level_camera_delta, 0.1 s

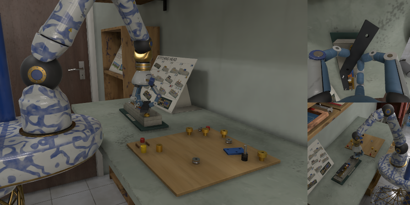R -47 258 976, -2 100 -3, -99 -2 12, 22, tips 0 -31 133, 10 9 129, -6 9 130. Base. Camera 351, 0 24 97, 100 1 0

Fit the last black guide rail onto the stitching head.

R482498550501479501485t500510495i497495497m502491496
